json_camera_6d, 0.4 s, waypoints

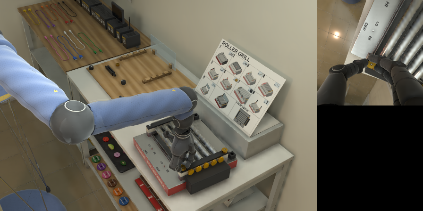R 93 247 1509, 1 76 65, 61 -52 59, 7, tips 0 -16 175, 15 5 174, -15 22 178. Base. Camera 2160, 0 -78 -63
{"arm": {"position": [0.093, 0.247, 1.509], "rotation": [-0.789, -0.392, 0.474, 0.615, -0.521, 0.592], "gripper": 0.007, "thumb": [0.000, -0.016, 0.175], "index": [0.015, 0.005, 0.174], "middle": [-0.015, 0.022, 0.178]}, "base": [0.000, 0.000, 0.000]}

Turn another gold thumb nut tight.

{"arm": {"position": [0.097, 0.247, 1.506], "rotation": [-0.879, -0.304, 0.368, 0.478, -0.558, 0.679], "gripper": 0.015, "thumb": [0.000, -0.021, 0.175], "index": [0.015, 0.009, 0.174], "middle": [-0.015, 0.026, 0.178]}, "base": [0.000, 0.000, 0.000]}
